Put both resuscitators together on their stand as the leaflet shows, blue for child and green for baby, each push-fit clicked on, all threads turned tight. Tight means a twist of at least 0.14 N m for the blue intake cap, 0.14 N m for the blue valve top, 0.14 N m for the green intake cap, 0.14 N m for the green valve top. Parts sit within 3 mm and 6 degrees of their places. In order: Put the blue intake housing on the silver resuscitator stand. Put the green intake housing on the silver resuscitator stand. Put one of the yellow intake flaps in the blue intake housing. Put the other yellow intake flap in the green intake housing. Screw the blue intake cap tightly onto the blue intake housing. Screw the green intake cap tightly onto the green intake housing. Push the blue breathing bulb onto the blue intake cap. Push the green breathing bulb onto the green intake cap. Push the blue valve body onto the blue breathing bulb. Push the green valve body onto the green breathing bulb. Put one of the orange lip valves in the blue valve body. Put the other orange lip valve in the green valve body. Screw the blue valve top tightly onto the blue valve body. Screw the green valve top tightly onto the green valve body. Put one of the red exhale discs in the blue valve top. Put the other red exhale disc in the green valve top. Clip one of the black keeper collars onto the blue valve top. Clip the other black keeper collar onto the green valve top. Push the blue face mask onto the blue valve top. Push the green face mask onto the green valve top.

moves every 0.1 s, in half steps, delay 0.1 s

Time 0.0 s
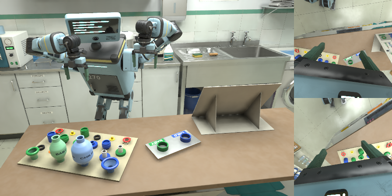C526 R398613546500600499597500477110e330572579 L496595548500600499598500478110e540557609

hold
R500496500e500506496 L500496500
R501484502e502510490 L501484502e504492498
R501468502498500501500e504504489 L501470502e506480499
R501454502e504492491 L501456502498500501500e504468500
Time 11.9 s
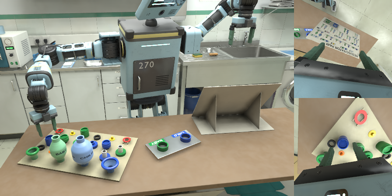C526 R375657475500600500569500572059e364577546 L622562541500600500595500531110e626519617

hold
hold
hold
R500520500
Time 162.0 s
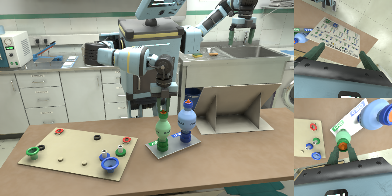C526 R517617463501600499600499509028e443558486 L622562541500600500595500531110e626519617

R441476485501450502500
R418502479500432500500
R405526476500422500511
R400546474501416502500
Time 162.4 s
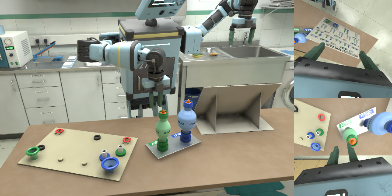C526 R503614460501600499588500547028e429560487 L622562541500600499595500531110e626519617

R402554474501414502500e422530515
R402562475500414500500e424528518
R402562475500416500500e427530524
R401566476500416500500e432534525
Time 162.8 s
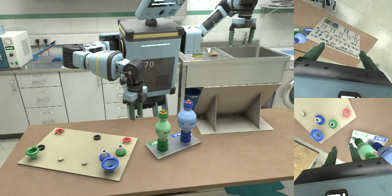C526 R482626455500600500543500590039e412567491 L622562541500600500595500531110e626519617

R402566475500414500500e438530527
R403578477501414502500e446534525
R410576476498420501500e454532525
R423574481498434501500e466528522
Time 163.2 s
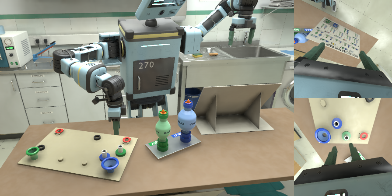C526 R461642450500600500482500598039e400574497 L622562541500600500595500531110e626519617

R444568486500452500500e480524514
R467558492500470500500
R484544495500484500500
R495526498
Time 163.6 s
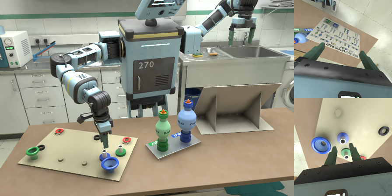C526 R450655447500600500452500588039e398578499 L622562541500600499595500531110e626519617

R497512499500498500500
R500504500
hold
hold
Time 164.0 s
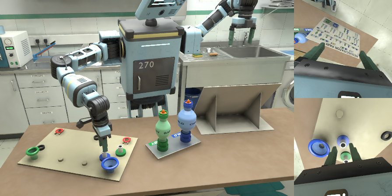C526 R450658447500600500451500587039e398579499 L622562541500600499595500531110e626519617

hold
R500524500
R500546500497500499500
R500552500
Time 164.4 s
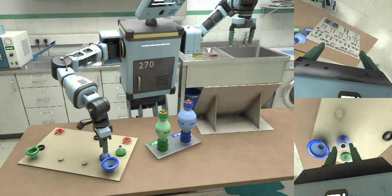C526 R450663447500600500451500587039e399581498 L622562541500600499595500531110e626519617

R502542499
R502526499
R500512500
hold
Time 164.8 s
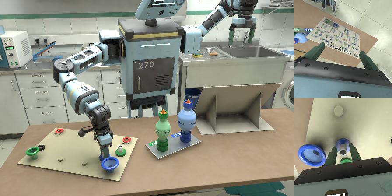C526 R450669447500600499451501587039e400584498 L622562541500600499595500531110e626519617

hold
hold
R500500500500500500461
hold
hold
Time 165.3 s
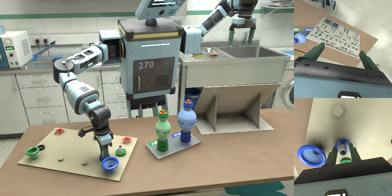C526 R450669447500600499451501587023e400584498 L622562541500600499595500531110e626519617

hold
hold
hold
R503478501
R508454503500496500500e496474500
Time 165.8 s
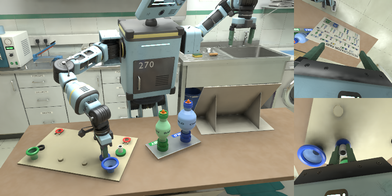C526 R450668447500600499451501587021e400584498 L622562541500600500595500531110e626519617

R530432510500484500500
R552424519501470502500
R568420524501462502500
R573416524500460500500
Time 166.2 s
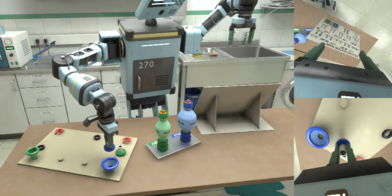C526 R460652451500600499435501576021e401577497 L622562541500600500595500531110e626519617

R573416526502458499500
R576416527502458499500e537462479
R579420527500456500500e543460478
R580420529500454500500e548464480
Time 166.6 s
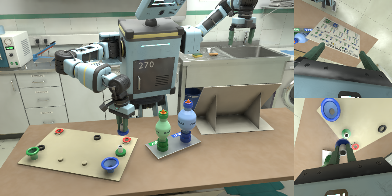C526 R476634456500600499414501552021e409569492 L622562541500600500595500532110e626519617

R582422528500454500500e554466482
R584426529500454500500e563466482
R588434532502452499500e568468484
R592436532502448499500
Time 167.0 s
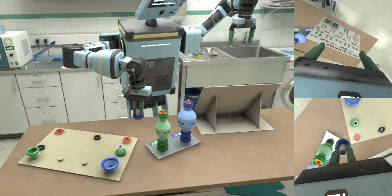C526 R494618462500600499402501519021e422562488 L622562541500600499595500531110e626519617

R595444533500446500500
R600454534500444500500
R603464535500442500500e591480494
R604472537500442500500e597482500
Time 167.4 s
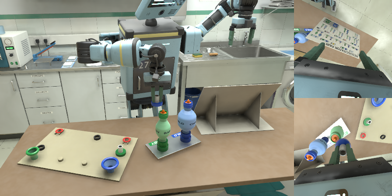C526 R516608470500600500403500476021e441557486 L622562541500600500595500531110e626519617

R607484538499440498500e598494507
R607492538499440498500e598500513
R597506536500446500500e592506514
R582512528500454500500e580510516
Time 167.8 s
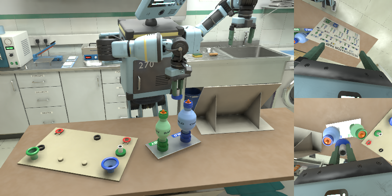C526 R538606478500600500422500438021e462557488 L622562541500600500595500531110e626519617

R562512520499466498500e556510514
R540512513499478498500
R517516507500488500500
R505510502
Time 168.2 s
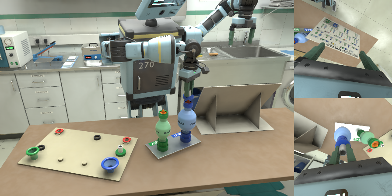C526 R548609481500600500435500424021e472559491 L622562541500600500595500531110e626519617

hold
R500502500
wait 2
R500502500
R500506500
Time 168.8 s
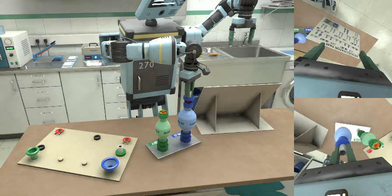C526 R548609481500600500435500424021e472559490 L622562541500600499595500531110e626519617

R498510501
R498510501
R500510500
R500512500
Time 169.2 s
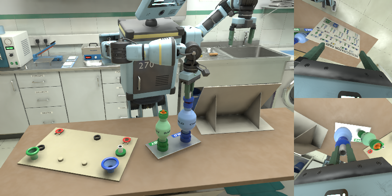C526 R548611481500600499435500424021e472560490 L622562541500600499595500531110e626519617

R500512500
R500512500
R500510500
R500506500
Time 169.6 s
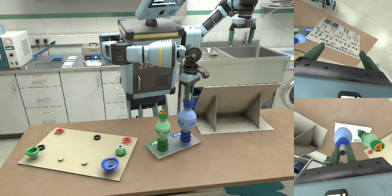C526 R548614481500600500435500424021e472562490 L622562541500600499595500531110e626519617

hold
hold
R499508498
R500512500500508500500
R500512500500548500500e497500499
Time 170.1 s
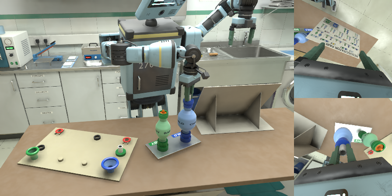C526 R548614481500600499433500426021e471562490 L622562541500600499595500531110e626519617

R499512498500592500500e498496501
R499512498502614499500e497496499
R499512498502618499500e500496500
R499512498501620502500e500496500
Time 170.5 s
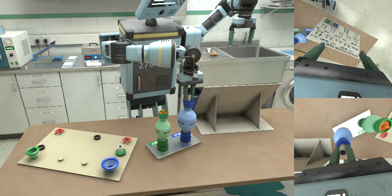C526 R548614481501600500400501491021e471560490 L622562541500600500595500531110e626519617

R500512500501618502500e501494502
R500512500500618500500e500494500
R500512500500618500500e500494500
R499512498502620499500e501494502
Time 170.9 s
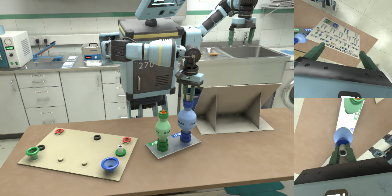C526 R548614481501600499429501571021e471557491 L622562541500600500595500531110e626519617

R499512498502620499500e501494502
R500512500503618501500e501492502
R500512500503618501500e501492502
R500512500500618500500e501492502
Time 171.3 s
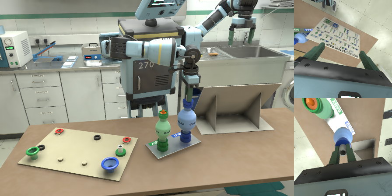C526 R548614480501600500509500600021e472555491 L622562541500600500595500531110e626519617

R500512500500618500500e502492504
R500512500502618499500e502490504
R500512500502618499500e502488504
R500512500500620500500e502488504
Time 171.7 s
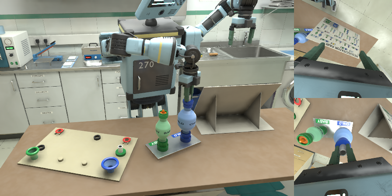C526 R548614481501600500582500558021e472552492 L622562541500600499595500531110e626519617

R501512502500620500500e502488504
R500512500502618499500e502488504
R500512500502618499500e503486505
R500512500500618500500e506486508
